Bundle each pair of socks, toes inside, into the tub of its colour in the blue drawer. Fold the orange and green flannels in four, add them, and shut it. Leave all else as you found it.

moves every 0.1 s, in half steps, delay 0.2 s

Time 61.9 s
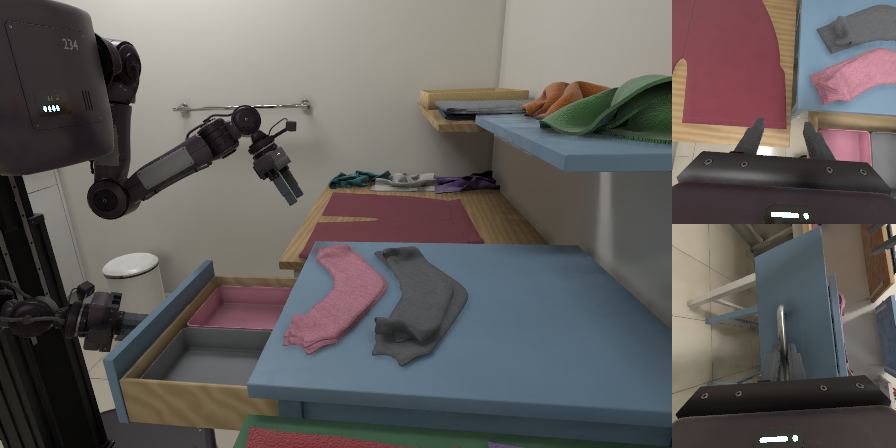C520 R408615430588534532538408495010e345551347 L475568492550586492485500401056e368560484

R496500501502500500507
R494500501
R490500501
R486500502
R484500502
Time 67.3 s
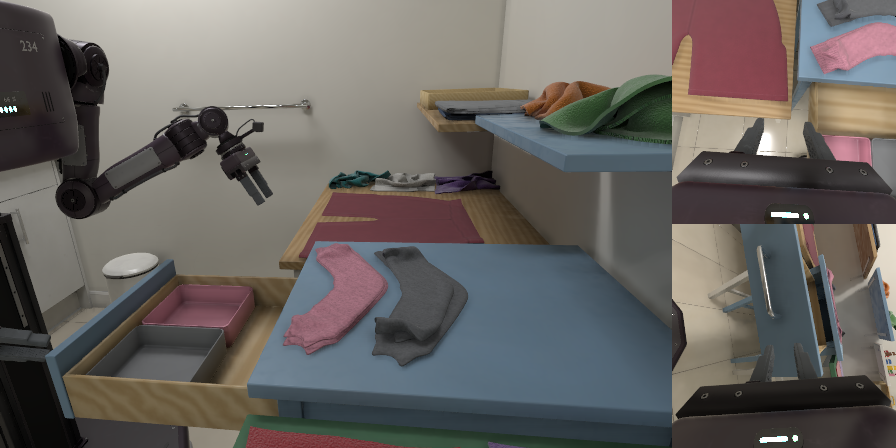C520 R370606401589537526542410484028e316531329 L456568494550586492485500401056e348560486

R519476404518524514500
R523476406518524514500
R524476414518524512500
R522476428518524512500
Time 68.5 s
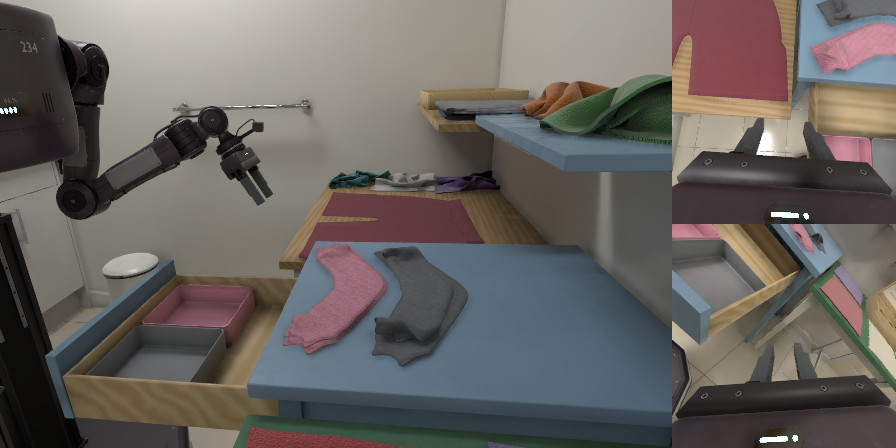C520 R389591357583556500540441430028e329496310 L456568494550586493485500401056e348560486

R561476491520522513500
R560474494520524513500
R556474494518524514500
R554476497518522514500
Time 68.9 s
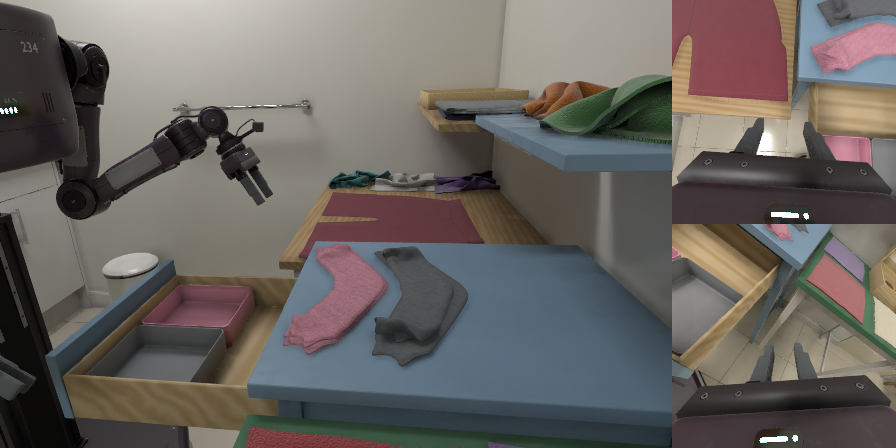C520 R403586353576564495531456416028e333486309 L456568494550586493485500401056e348560486

R554476497520522513500
R554476499520524513500
R554476499520524513500
R555478501518524514500
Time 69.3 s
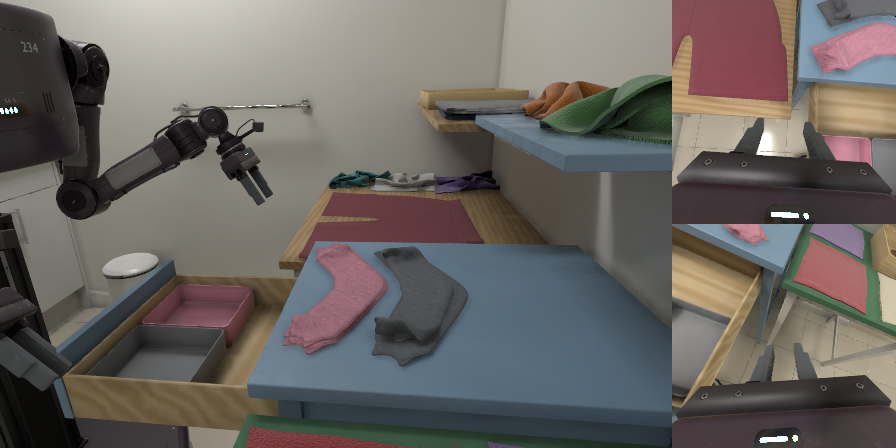C520 R416581352568572492519471406028e335479309 L456568494550586493485500401056e348560486

R555478501518524514500
R557478502520524513500
R555480504518524516500
R549482507516522514500
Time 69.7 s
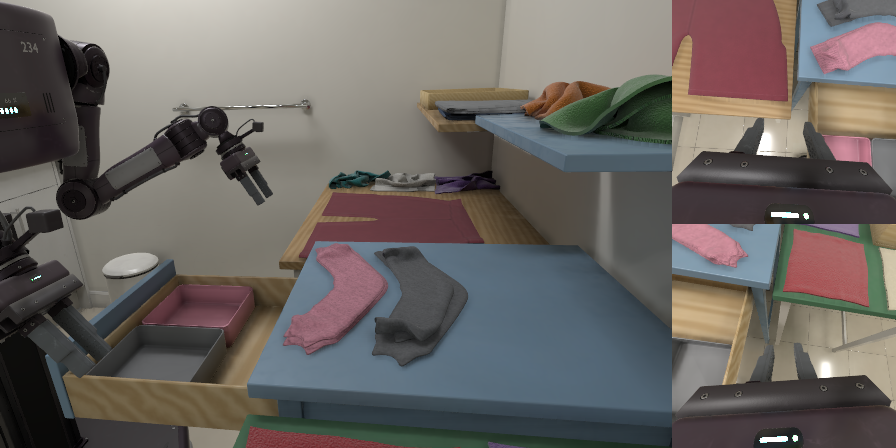C520 R429576352560580491503486401028e335488309 L456568494550586493485500401056e348560486

R535486507512516511500
R521492507507508507500
R509496505505504503500
hold
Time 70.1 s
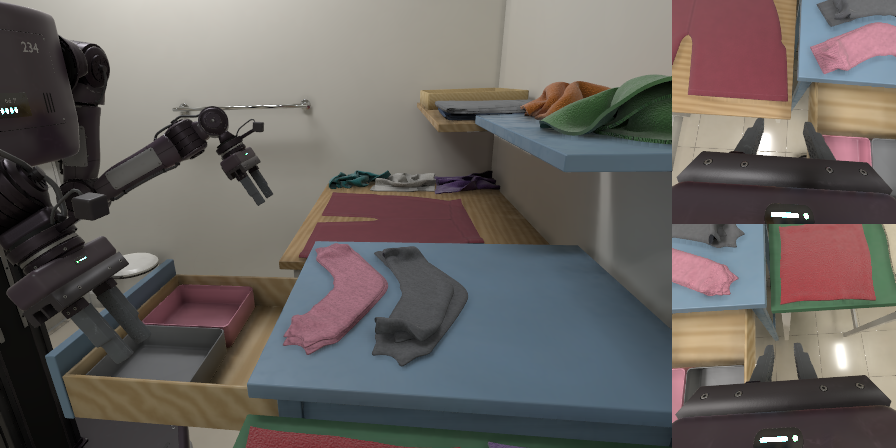C520 R440572352551586492488499401028e345508312 L456568494550586493485500401056e348560486

hold
hold
R498498502
hold
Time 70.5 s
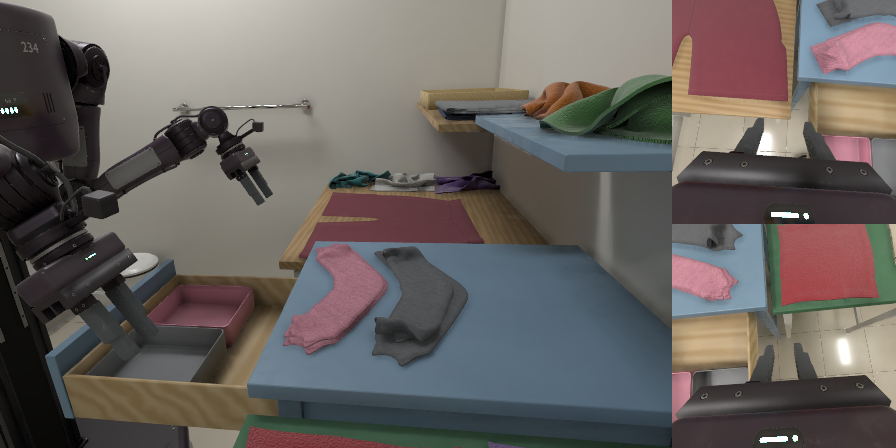C520 R442572353550587493486501401028e347510313 L455568494550586493485500401056e348560486

B503500500
B511500500
B523499500
B534499500
B543499501
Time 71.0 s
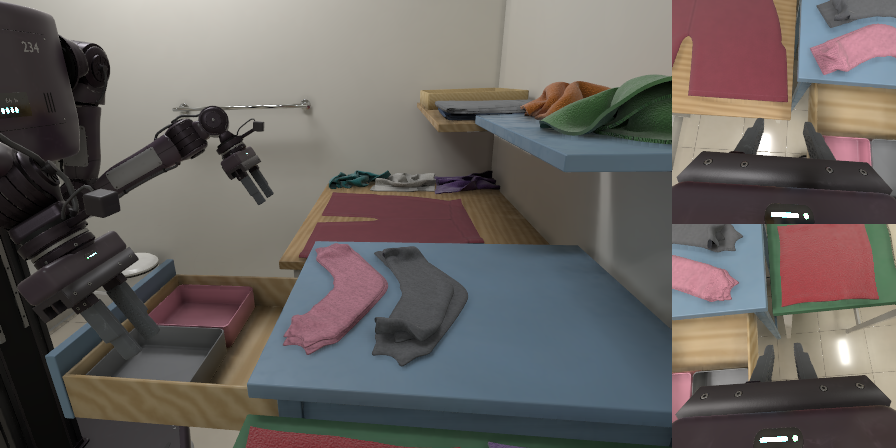C520 R443571352550586493486500401028e349510312 L457567494550586492485500401056e350560486

B547499501
B547499500
B544499500
B538499500
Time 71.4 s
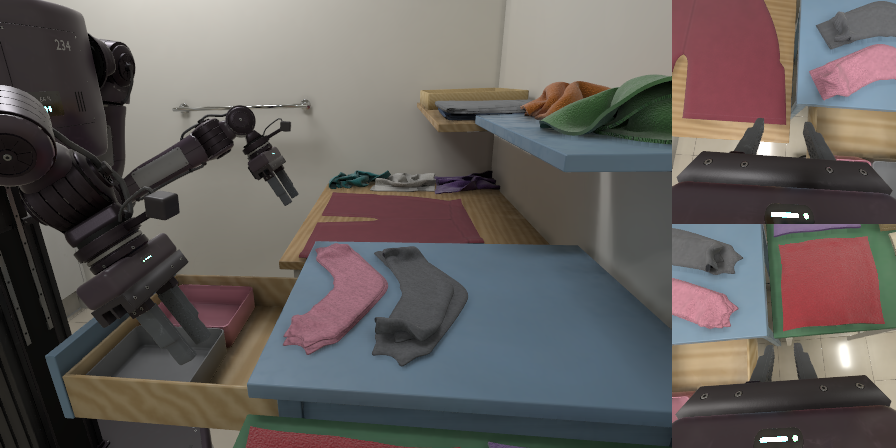C520 R461572350550587494486500401028e367510310 L475568491550586493485500401056e368560483

B530499500
B519499500
hold
hold
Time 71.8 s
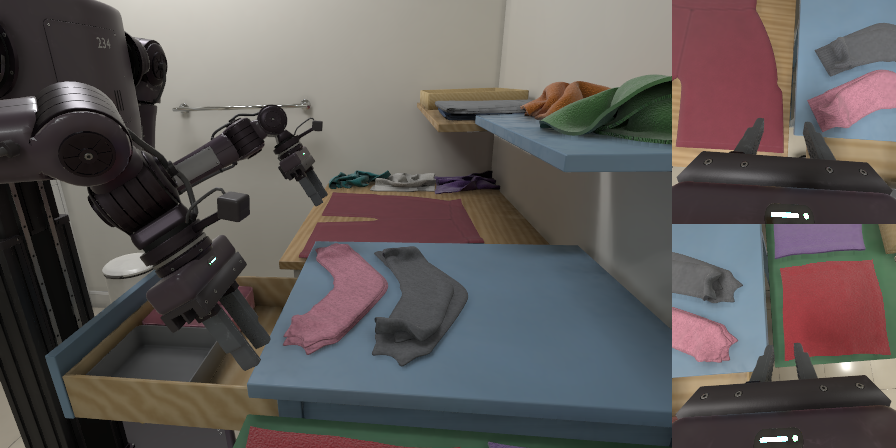C520 R478572347549587493486500401028e383510307 L492568488550587493485500401056e384560480

L494496501500500500496 B500500500
R498498500 L498500488500502500500
R505502495 L506504469500504502500
R503502492 L502502441501506504500
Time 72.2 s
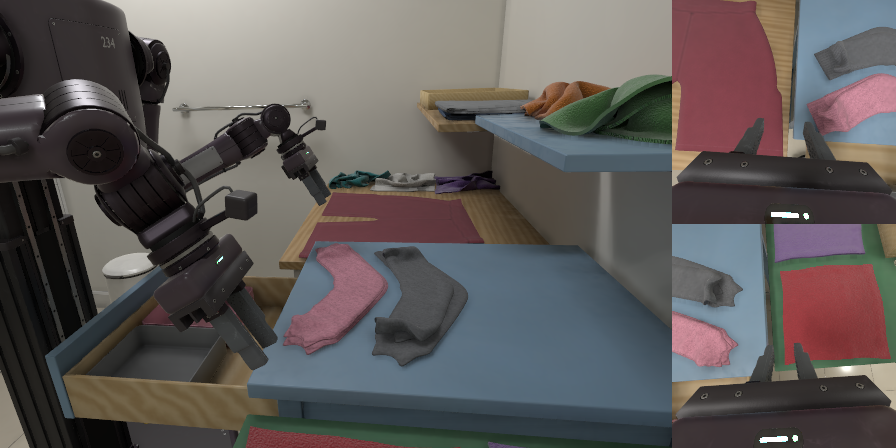C520 R479571347550586493486500401028e385510306 L493567488550586493485500401056e386560480

R496498488 L495498420501508504500
R492496487 L490500409500510502500
R494496485 L491500404500510502500
R496498484 L493500404499512504500
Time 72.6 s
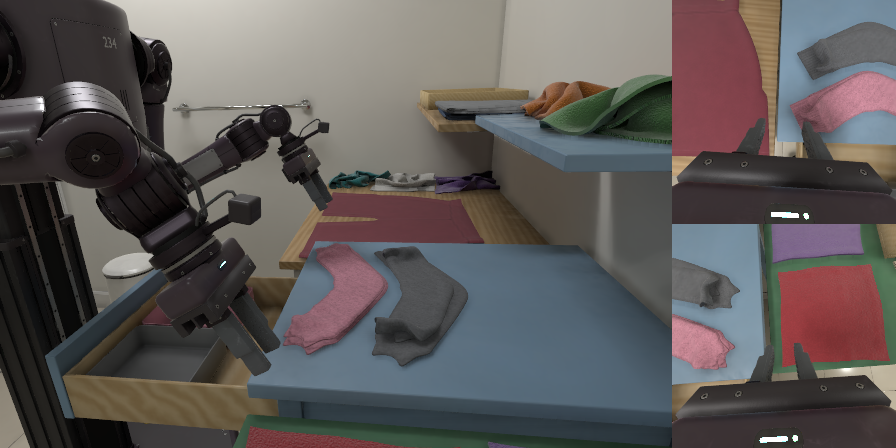C520 R480572344550587493486500401028e384508306 L494568476547588491481500402052e388561490

R498500486 L493502404499512506500
R498498486 L493500402501510504500
R496498486 L493500406501510504500e550500483
R494498489 L491500408499512504500e544500466
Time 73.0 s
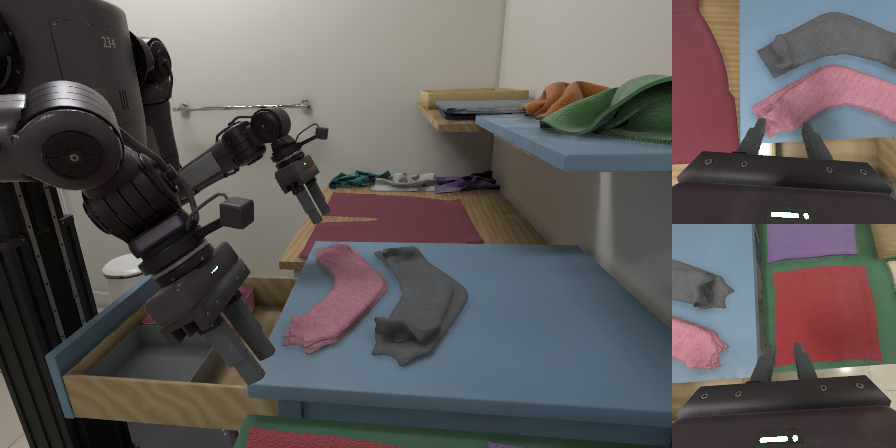C520 R479572341550587494486501401028e382505305 L492568454544589488474500404052e397560499

R494498489 L491500404499512504500e545496463
R496498486 L491500402503512504500e551492463
R498498488 L490502400503512504500e553490456
R496498488 L490504398502512502500e548490449
